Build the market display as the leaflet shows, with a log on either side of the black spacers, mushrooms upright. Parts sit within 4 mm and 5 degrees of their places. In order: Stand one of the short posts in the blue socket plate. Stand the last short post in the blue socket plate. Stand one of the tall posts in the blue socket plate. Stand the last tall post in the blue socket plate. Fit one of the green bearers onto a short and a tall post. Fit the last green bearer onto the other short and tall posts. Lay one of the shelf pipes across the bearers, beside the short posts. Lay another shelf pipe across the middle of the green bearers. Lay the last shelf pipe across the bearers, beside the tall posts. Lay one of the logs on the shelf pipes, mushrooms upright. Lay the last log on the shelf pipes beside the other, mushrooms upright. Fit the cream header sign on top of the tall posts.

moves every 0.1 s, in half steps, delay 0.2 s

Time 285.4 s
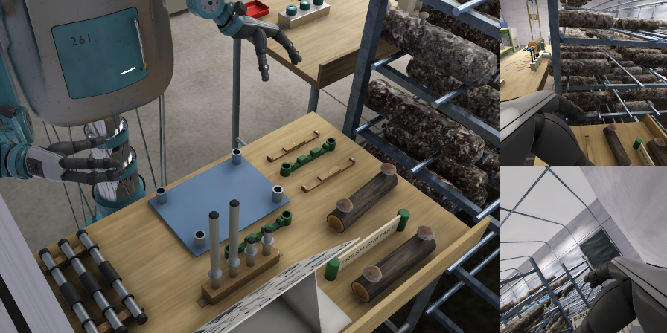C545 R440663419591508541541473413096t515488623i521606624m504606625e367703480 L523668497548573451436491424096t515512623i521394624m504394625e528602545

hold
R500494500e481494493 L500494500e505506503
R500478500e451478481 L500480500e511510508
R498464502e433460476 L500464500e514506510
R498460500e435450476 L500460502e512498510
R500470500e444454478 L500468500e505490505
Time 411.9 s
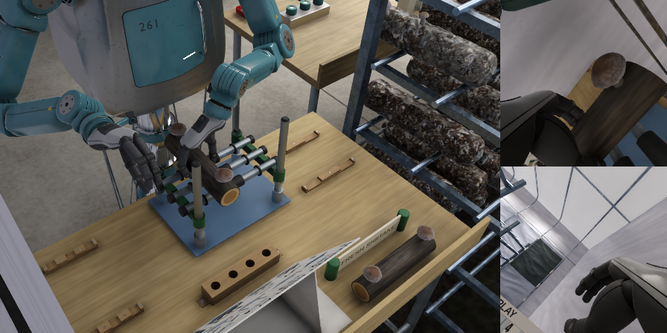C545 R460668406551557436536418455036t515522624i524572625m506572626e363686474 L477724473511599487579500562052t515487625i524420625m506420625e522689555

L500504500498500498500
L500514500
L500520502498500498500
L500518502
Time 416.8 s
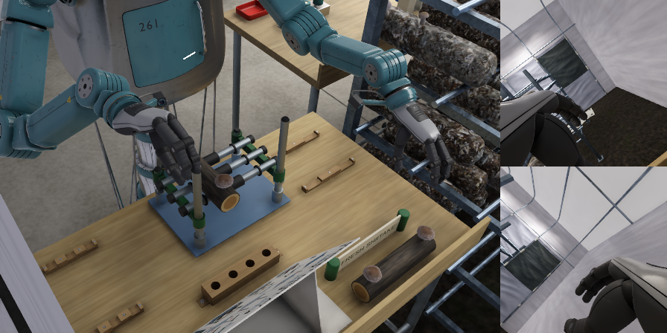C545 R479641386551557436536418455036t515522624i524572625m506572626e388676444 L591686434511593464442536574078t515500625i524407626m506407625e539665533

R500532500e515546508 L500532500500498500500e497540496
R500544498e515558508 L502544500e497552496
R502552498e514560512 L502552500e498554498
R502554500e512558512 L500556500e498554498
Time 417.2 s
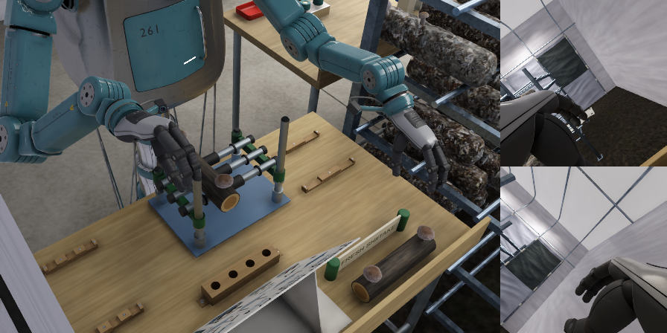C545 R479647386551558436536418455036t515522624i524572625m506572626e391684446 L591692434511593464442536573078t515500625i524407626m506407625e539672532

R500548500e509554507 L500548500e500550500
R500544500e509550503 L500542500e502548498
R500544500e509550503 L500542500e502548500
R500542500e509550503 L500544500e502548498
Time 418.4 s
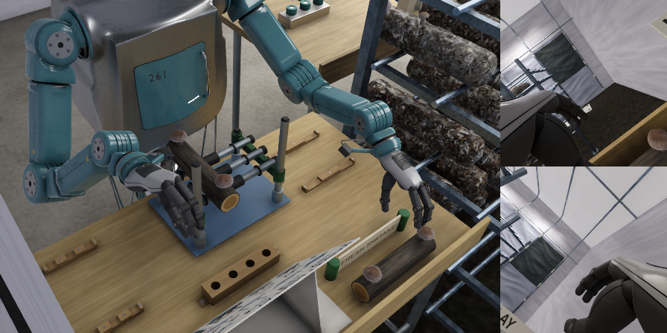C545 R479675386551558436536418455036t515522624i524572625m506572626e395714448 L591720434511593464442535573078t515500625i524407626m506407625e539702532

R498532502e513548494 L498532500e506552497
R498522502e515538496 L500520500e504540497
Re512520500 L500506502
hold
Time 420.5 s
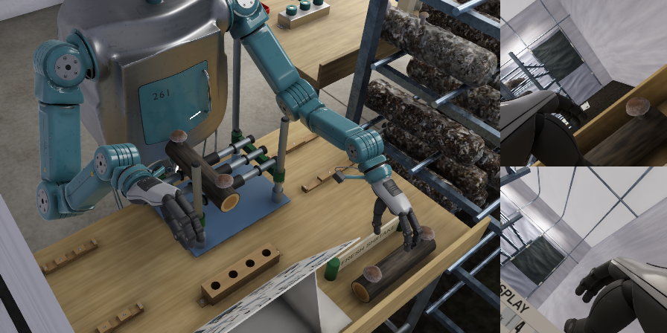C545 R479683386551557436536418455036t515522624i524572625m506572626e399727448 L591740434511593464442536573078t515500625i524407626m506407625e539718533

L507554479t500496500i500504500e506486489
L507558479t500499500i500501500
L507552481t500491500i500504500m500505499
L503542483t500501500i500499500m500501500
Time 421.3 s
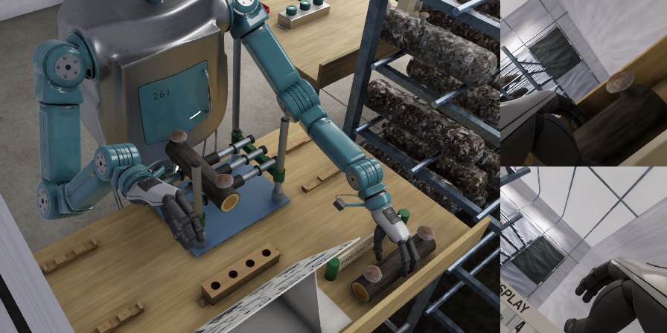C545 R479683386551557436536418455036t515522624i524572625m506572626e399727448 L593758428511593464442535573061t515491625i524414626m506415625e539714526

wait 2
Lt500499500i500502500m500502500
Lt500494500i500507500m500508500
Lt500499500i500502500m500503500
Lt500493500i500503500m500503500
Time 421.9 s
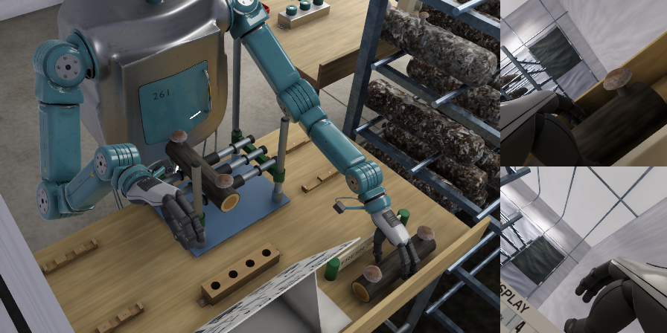C545 R479683386551557436536418455036t515522624i524572625m506572626e399727448 L593759427511593464442536573066t515493625i524413626m506413625e539713525

Lt500500499m500502500
Lt500497500i500505500m500505500
Lt500502500i500505500m500502500
Lt500499500i500501500m500501500
Lt501486499i499505500m500506499
Lt502474496i499511498m500512497
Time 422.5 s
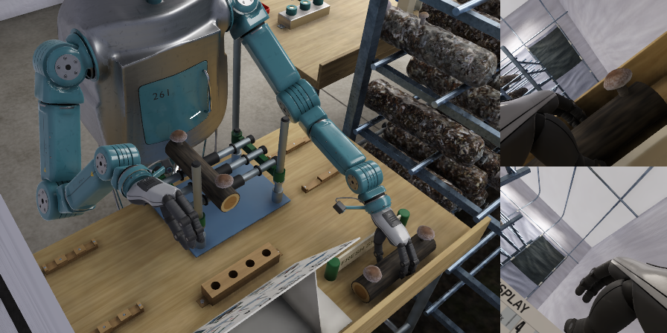C545 R479683386551557436536418455036t515522624i524572625m506572626e399727448 L593759427511593464442536573053t515487625i524420626m506420625e539713525

L500498500t502468493i499516497m499516496
L500484500t502471494
L500466500i499516498
L500438498498502498500t502473494i499514498
L496416501t501475495i499512498m500512497
L486402500498504502500t501477496i499510499m500510498
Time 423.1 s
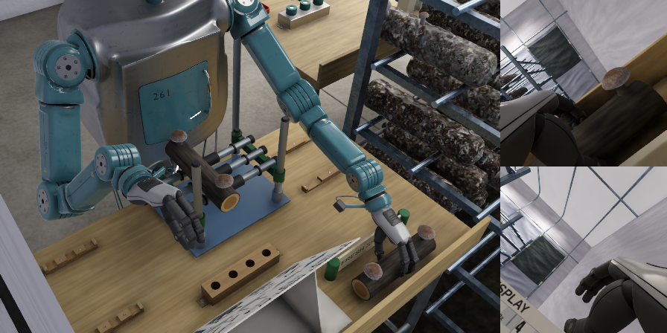C545 R479683386551558436536418455036t515522624i524572625m506572626e399727448 L593756427511593464442535573051t515487625i524421625m506421625e539713526

L476398502500508502500t501479497i499509499m500509498
L468394501500512502500t501480497i499508499
L466394501500514502500t500482497m500509498
L460396500501516504500i500508499m500508498
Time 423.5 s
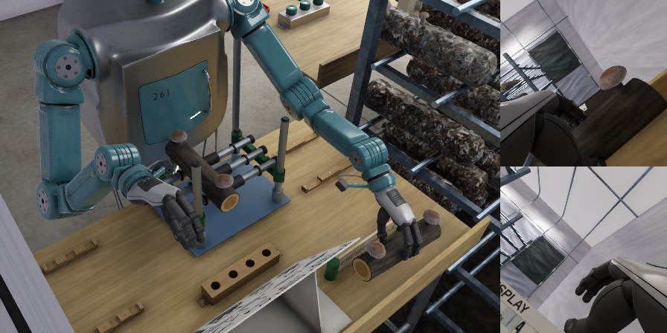C545 R479683386551557436536418455036t515522624i524572625m506572626e399727448 L590738427509593463444535575052t515488625i524421625m506421626e541713528

L454398501503516504500t500482498
L450400504503518504500
L444404505501520504500t501480497m500509498
L436412504501522504500
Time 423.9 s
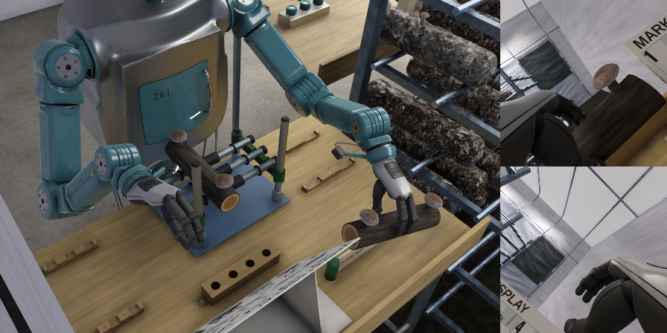C545 R479683386551557436536418455036t515522624i524572625m506572626e399727448 L581717428503593463452533581052t515488624i524421625m506421626e545709527

L428422505501524504500i499509499
L416434507501528504500
L408446510501530504500
L404460519501534504500i499508499
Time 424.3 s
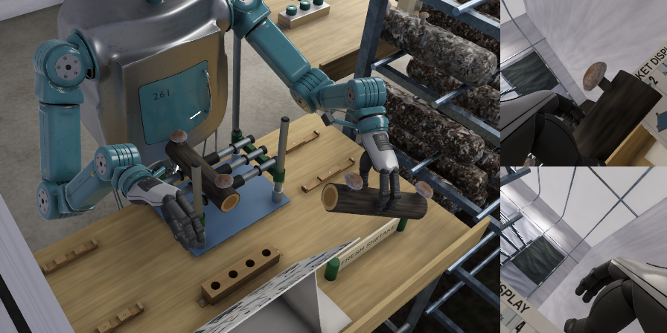C545 R479683386551557436536418455036t515522624i524572625m506572626e399727448 L568699429495593464464532588052t515488624i524421625m506421626e547703524

L403472527498536502500
L407480541498536502500
L409486551498536502500
L415492562498536502500
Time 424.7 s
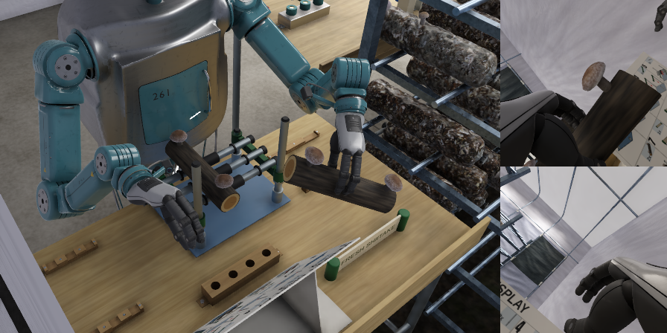C545 R479683386551557436536418455036t515522624i524572625m506572626e399727448 L547690432485593466485531594052t515488624i523421625m506421626e546703523

L420498569496536501500
L427500576496534501500
L431504580498534500500
L436510583498536498500
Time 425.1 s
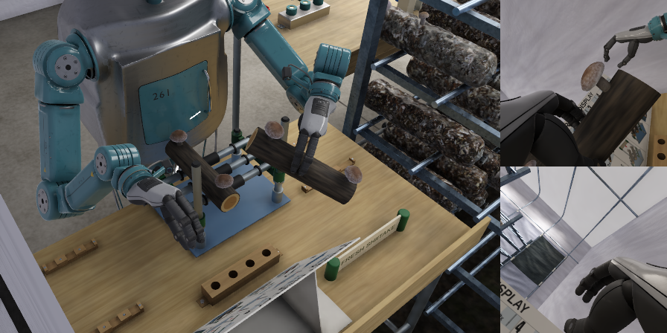C545 R479683386551557436536418455036t515522624i524572625m506572626e399727448 L529689445476592470510533594052t515488624i523421625m506421626e545708527

L438518585498536498500
L442528584498536498500
L448538581498536498500
L454550578498536498500
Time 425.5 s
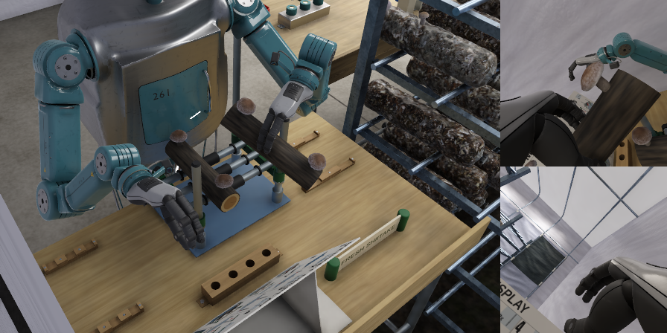C545 R479683386551557436536418455036t515522624i524572625m506572626e399727448 L514691462470592474534535587052t515488624i523421625m506421626e544715535

L457560576498538498500
L464568570498538498500
L471574563500536498500e471538571
L478576552500530498500
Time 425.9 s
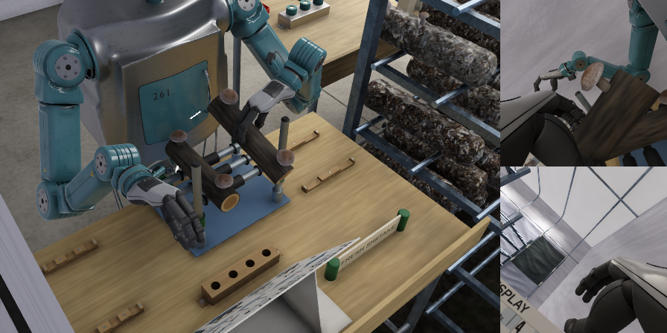C545 R479683386551557436536418455036t515522624i524572625m506572626e399727448 L504702479466592481556536574052t515488624i523421625m506421626e541723547

L484570539500522500500
L492554524500514500500
L496536511
L498518502
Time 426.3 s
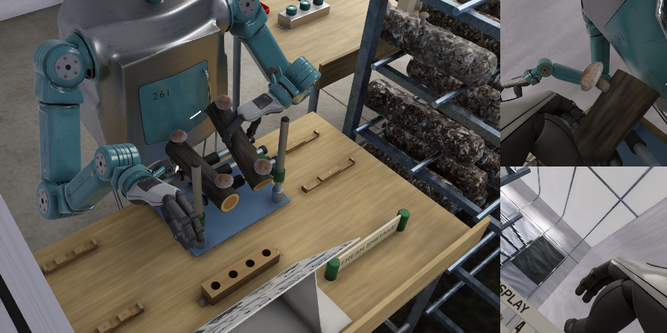C545 R479683386551557436536418455036t515522624i524572625m506572626e399727448 L498718491464592488571536560052t515488624i523421625m506421626e535729562

hold
hold
hold
R500500500 L500504502500502498500
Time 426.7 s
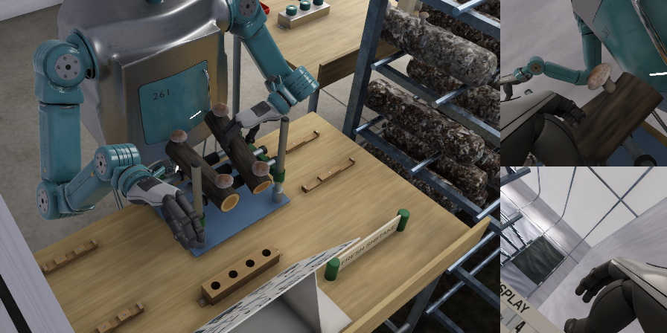C545 R479683386551557436536418455036t515522624i524572625m506572626e399727448 L498723492463592488573536558052t515488624i523421625m506421626e533730566

L500510502498502498500
L500512502498500498500
L500512502497500496500
L500510502497500496500
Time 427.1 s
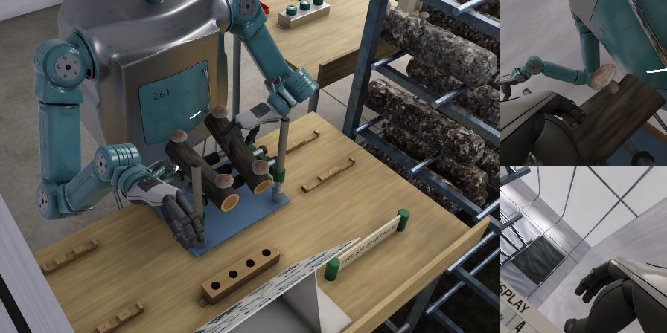C545 R479683386551557436536418455036t515522624i524572625m506572626e399727448 L498725492464593488574536557052t514488624i523421625m506421625e532731567

L500510502498500498500
L500508500
L500506500498498500500
hold
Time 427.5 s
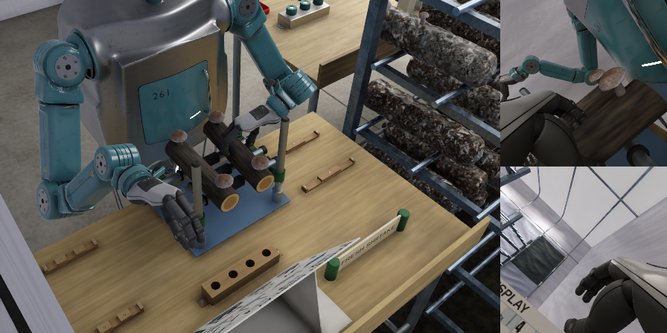C545 R479683386551557436536418455036t515522624i524572625m506572626e399727448 L498727493466593486574536556052t514488624i523421625m507421625e531731569

L500502500
L500502500502500500500
hold
L500502500t502485498i500506499m499507498
Lt501495500i500502500m500503500
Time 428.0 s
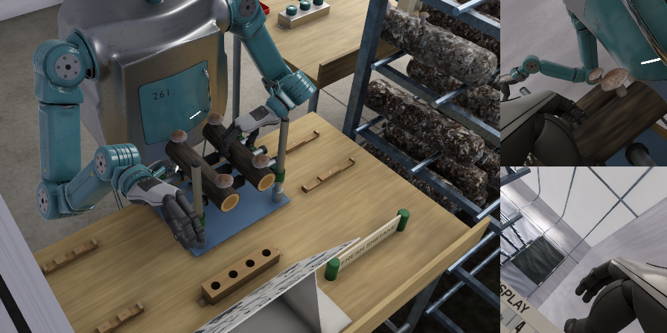C545 R479683386551557436536418455036t515522624i524572625m506572626e399727448 L498728493466593485574536557052t514488624i523421625m507421625e531731570

Lt500501500i500499500m500500501
Lt500501500i500499500m500499500
Lt500501500i500498500m500498500
Lt500502500i500498500m500498500
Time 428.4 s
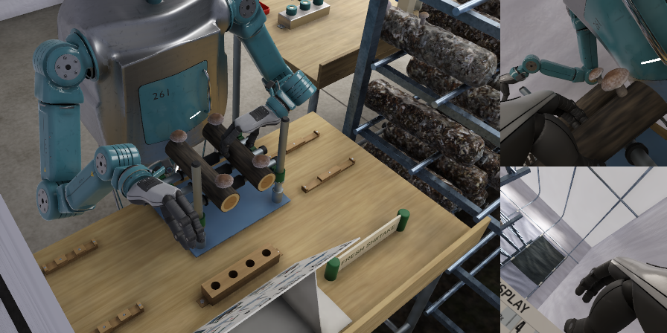C545 R479683386551557436536418455036t515522624i524572625m506572626e399727448 L498728493466593485574536557054t514489624i524420625m506420626e531731570

Lt500505500i500495500m500494500
Lt501508500i500491500m500491500
Lt501505500
hold
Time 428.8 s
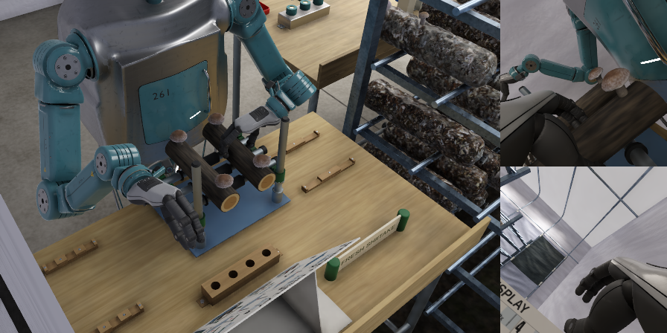C545 R479683386551557436536418455036t515522624i524572625m506572626e399727448 L498728493466593485574536557063t514493624i524416625m506415626e531731570

L500496500
L507482503
L513462506e516492485
L522444509e525486476
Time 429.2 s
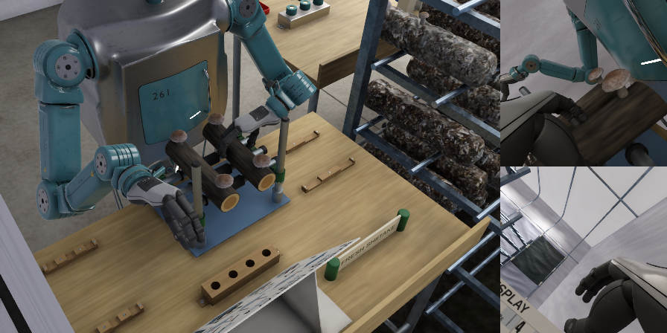C545 R479683386551557436536418455036t515522624i524572625m506572626e399727448 L498727493466593485574536557072t515497624i524410625m506410626e531731570

L526434508
L535430503502494502500
L548430495505488503500
L567442475507476507500
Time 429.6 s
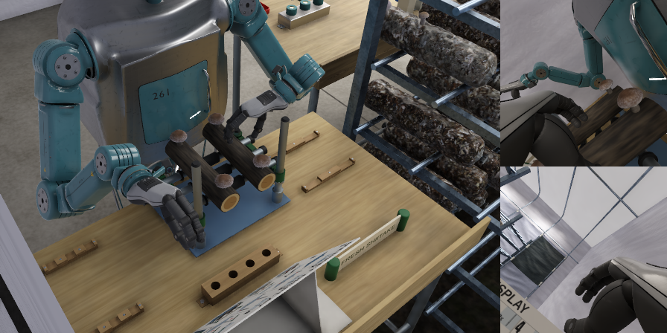C545 R479683386551557436536418455036t515522624i524572625m506572626e399727448 L504713494466593485573536558072t515497624i524410625m506410626e539727564

L580454457511466508500
L589466448513460508500e532470471
L591472447513458508500e528472471
L591482445513458508500
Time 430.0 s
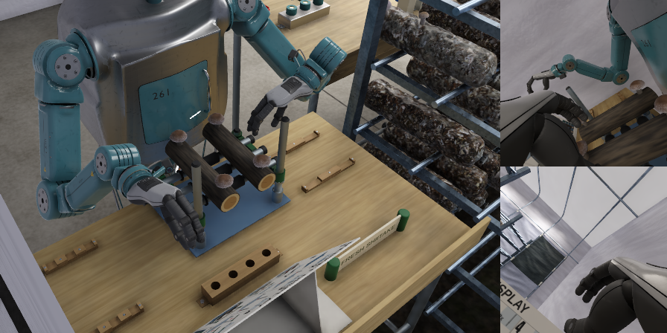C545 R479683386551557436536418455036t515522624i524572625m506572626e399727448 L520703487464592485556534575072t515497624i524410625m506410626e547719558

L593490445515458508500
L593502445515456506500
L593514445515454506500
L589528446515454506500
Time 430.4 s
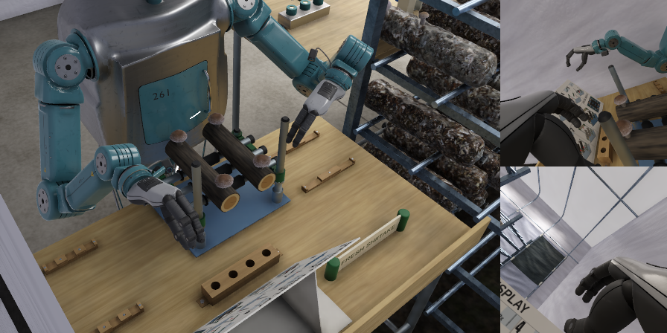C545 R479683386551557436536418455036t515522624i524572625m506572626e399727448 L537700477463592484532529590072t515497624i524410625m506410626e551715554

L587540448515456504500
L583550449514456502500
L579558451514456502500
L576564454514454502500
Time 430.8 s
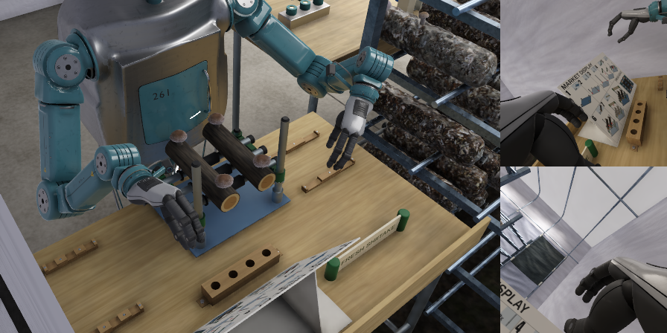C545 R479683386551557436536418455036t515522624i524572625m506572626e399727448 L556706465465592483500518598072t515497624i524410625m506410626e554711550

L576568456512454502500
L572572458512454502500
L571572461512456500500
L565574464510458500500
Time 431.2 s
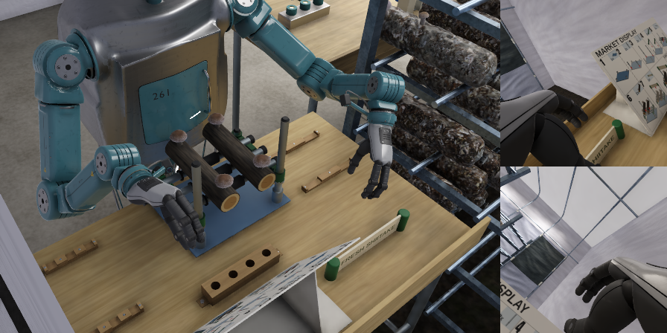C545 R479683386551557436536418455036t515522624i524572625m506572626e399727448 L573719456468593481468508594072t515497624i524410625m506410626e554710546

L558572469508462501500
L535560476506474499500
L512544484504486497500
L499526492
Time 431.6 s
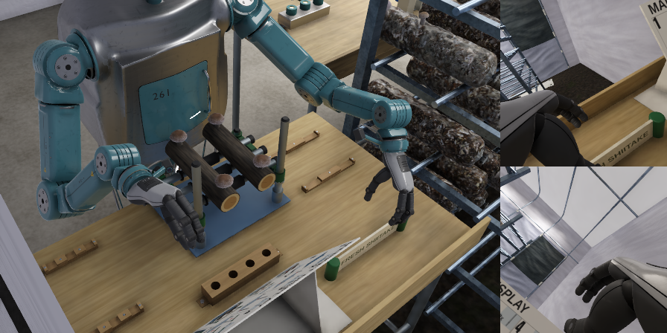C545 R479683386551557436536418455036t515522624i524572625m506572626e399727448 L586733449471594479442500581072t515497624i524410625m506410626e552709539

hold
hold
L500502500500500500500
hold
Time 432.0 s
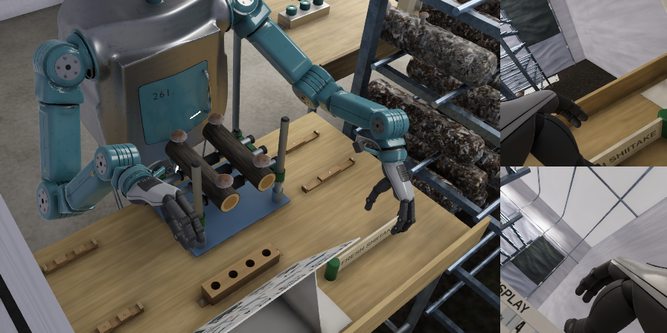C545 R479683386551557436536418455036t515522624i524572625m506572626e399727448 L586738447473594479439500579072t515497624i524410625m506410626e550710538

L500500500t500497500i500503500m500503500
Lt500492500i500509500m500508500
Lt500488500i500512500m500512500
Lt500489500i500512500m500512500
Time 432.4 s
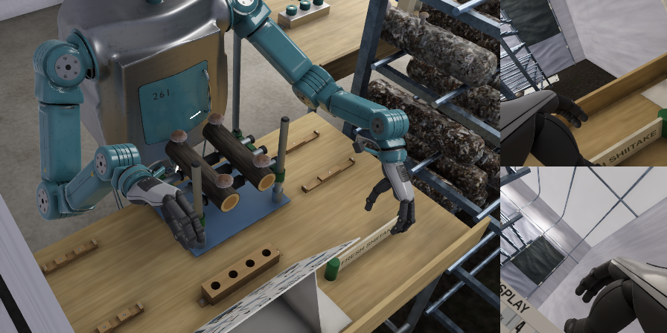C545 R479683386551557436536418455036t515522624i524572625m506572626e399727448 L586738447473594479439500579069t515495624i524412625m506411626e550710538

Lt500490500i500512500m500513500
Lt500490500i500505500m500506500
Li500505500m500506500
Lt500497500
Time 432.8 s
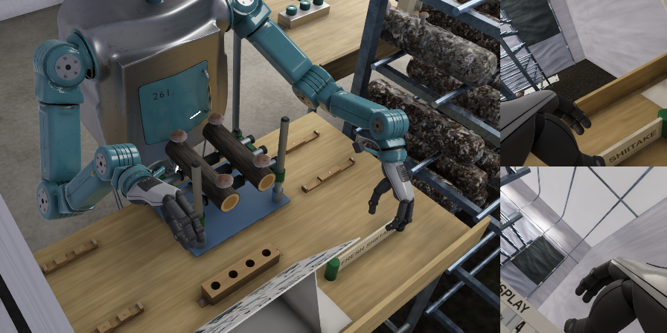C545 R479683386551557436536418455036t515522624i524572625m506572626e399727448 L586738447473594479439500579040t515482625i524427625m506427626e550710538

Li500502500m500503499
Lt500493498i500504499m500504498
Lt500499500i500501500m500500499
Lm500499500
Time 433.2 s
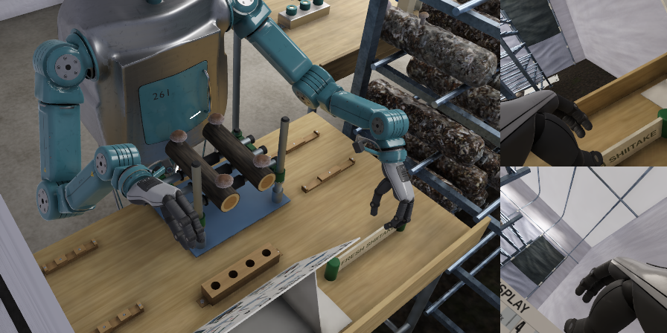C545 R479683386551557436536418455036t515522624i524572625m506572626e399727448 L586738447473594479439500579031t515477625i524430625m506431625e550710538

Lm500498501
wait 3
L498504500
L493524495
L486548490
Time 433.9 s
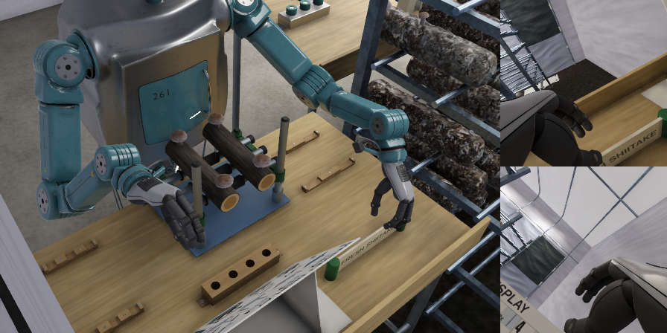C545 R479683386551557436536418455036t515522624i524572625m506572626e399727448 L586738447473594479439500579030t515476625i524431625m506431625e550710538

L484562486
L482564487
L484552488
L491534493
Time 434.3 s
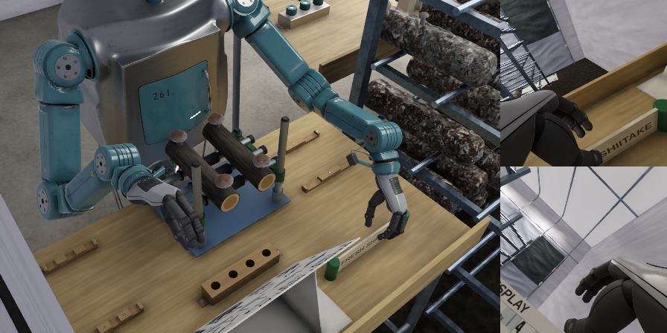C545 R479683386551557436536418455036t515522624i524572625m506572626e399727448 L584748445473594479439500579030t515476625i524431625m506431625e547713537

L495516497
hold
hold
Lt500496500i500503500m500503500
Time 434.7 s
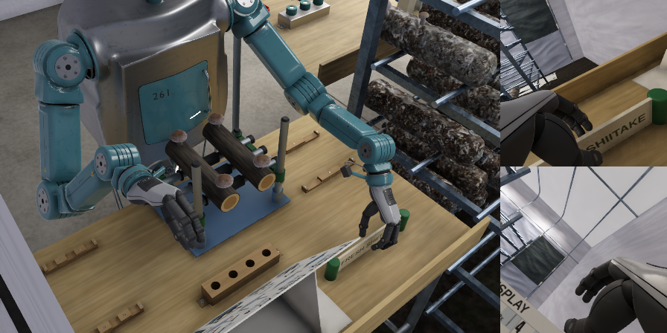C545 R479683386551557436536418455036t515522624i524572625m506572626e399727448 L582754444473594479439500579030t515476625i524431625m506431625e545715536

Lt500494500i500505500m500505500
Lt500494500i500505500m500505500
Lt500495500i500505500m500505500
Lt500495500i500505500m500505500
Lt500495500i500505500m500505500
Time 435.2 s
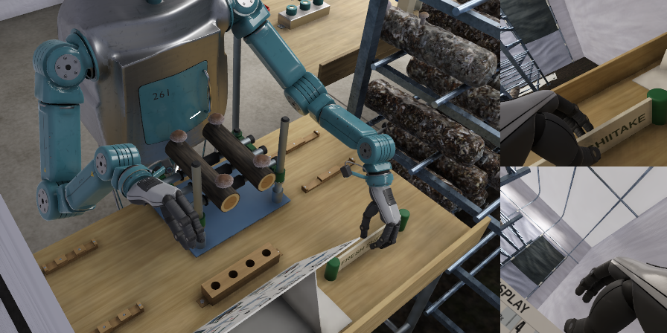C545 R479683386551557436536418455036t515522624i524572625m506572626e399727448 L582754444473594479439500579019t515470625i524436625m506436625e545715536

Lt500495500i500505500m500505500
Lt500495500i500505500m500505500
Lt500495500i500506500m500505500
Lt500495500i500506500m500505500
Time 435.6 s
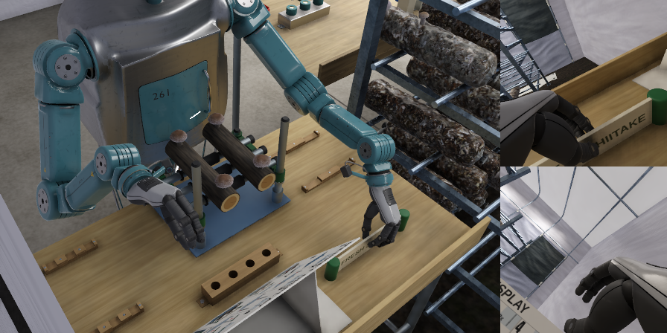C545 R479683386551557436536418455036t515522624i524572625m506572626e399727448 L582754444473594479439500579007t515464625i524442626m506442625e545715536

Lt500498499i500502499m500501499
Lt500491497i499504498m500503498
Lt501485494i498506497m499506497
Lt502482493i498508497m499508496
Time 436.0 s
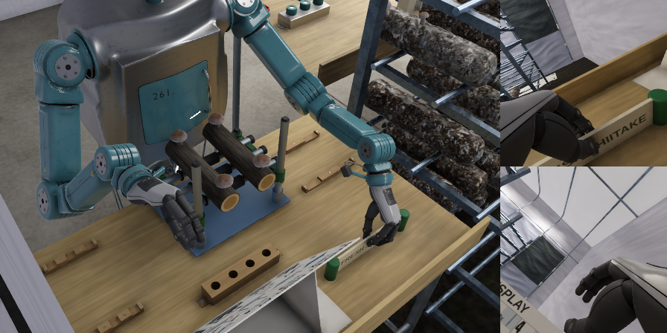C545 R479683386551557436536418455036t515522624i524572625m506572626e399727448 L582754444473594479439500579003t515463625i524445626m507445626e545715536

hold
Lt502483494i498509497
hold
hold
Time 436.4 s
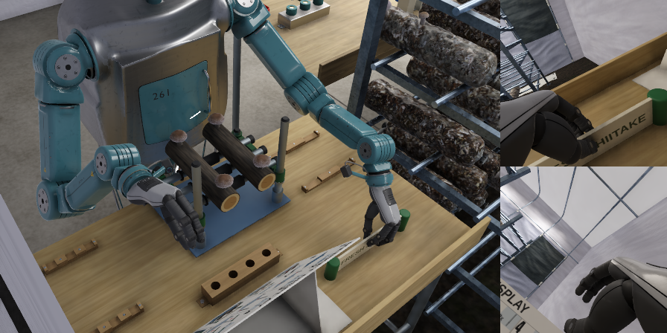C545 R479683386551557436536418455036t515522624i524572625m506572626e399727448 L582754444473594479439500579001t515461624i524445626m506445625e545715536

Lt503483493
hold
hold
hold
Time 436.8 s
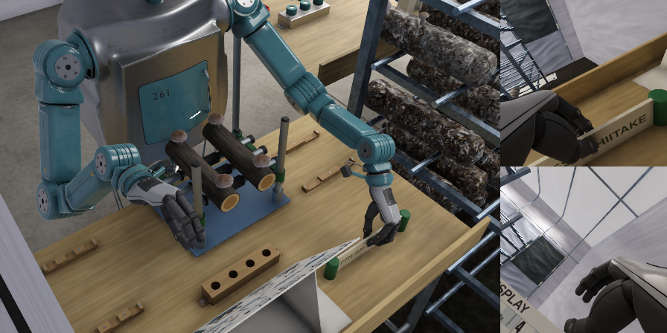C545 R479683386551557436536418455036t515522624i524572625m506572626e399727448 L582754444473594479439500579001t515461624i524446626m506445625e545715536

hold
Lt502483494
hold
hold
hold
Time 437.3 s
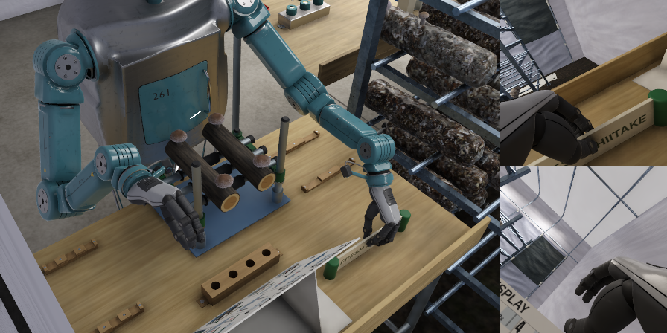C545 R479683386551557436536418455036t515522624i524572625m506572626e399727448 L582754444473594479439500579001t515461624i524446626m506445625e545715536

L500480500
L500458500
L494434501
L481424505
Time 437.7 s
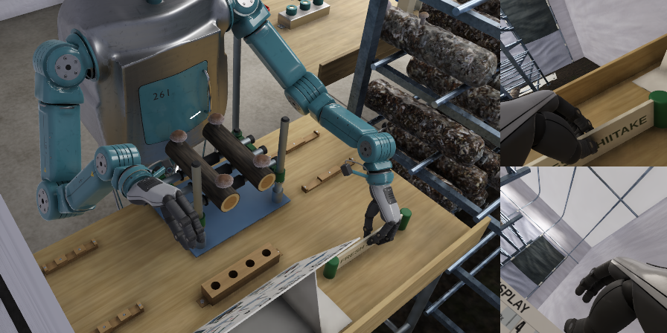C545 R479683386551557436536418455036t515522624i524572625m506572626e399727448 L582750444473594479439500579001t515461624i524446626m506445625e546714536

L457420513
L438422520
L425424524
L421426525
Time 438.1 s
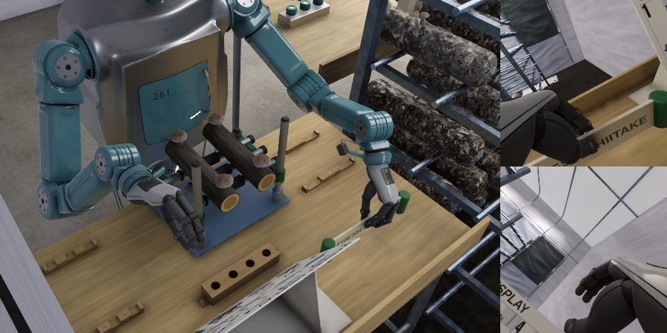C545 R479683386551557436536418455036t515522624i524572625m506572626e399727448 L575736446473594479439500579001t515461624i524446626m506445625e547714538

L423426526
L424426530
L426424532
L426424532
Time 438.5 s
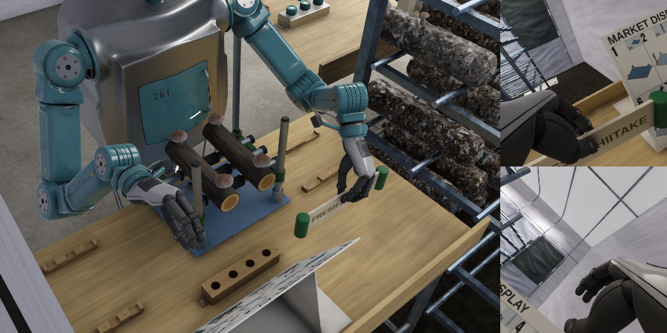C545 R479683386551557436536418455036t515522624i524572625m506572626e399727448 L559720451474594479439501579001t515461624i524446626m506445625e546716540

L426424530
L423424528500500502500e516468473
L423422524e535446476
L422424520e542428473
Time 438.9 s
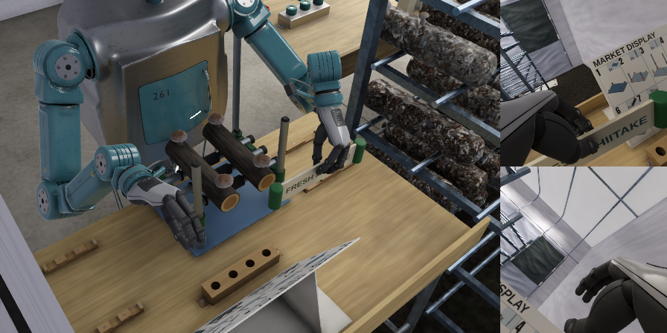C545 R479683386551557436536418455036t515522624i524572625m506572626e399727448 L542702458473594478438501579001t515461624i524446626m506445625e547712536

L419426515e537418464
L417428511e527412453
L412430508e518404449
L410434506e513394451
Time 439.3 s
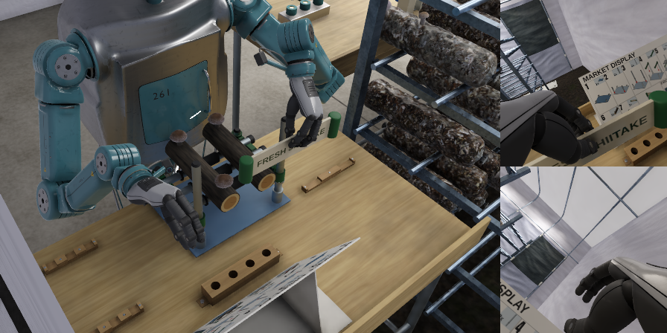C545 R479683386551557436536418455036t515522624i524572625m506572626e399727448 L527689462474594478438501579001t515461624i524446626m506445625e553701531

L410446508500500500500e505392457
L416460509e494406460
L442488505e497440480
L470514501e504472501
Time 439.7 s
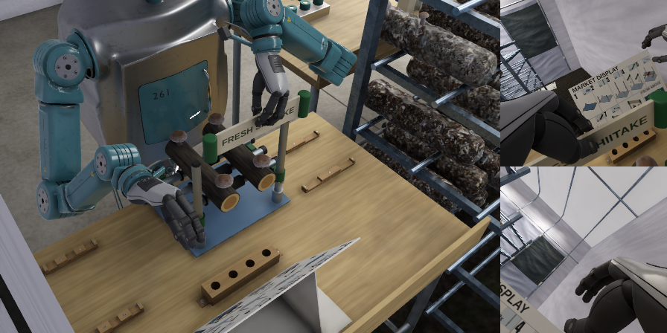C545 R479683386551557436536418455036t515522624i524572625m506572626e399727448 L508676464474594478438501579001t515461624i524446626m506445625e556679521

L490518502e507492507
hold
hold
hold
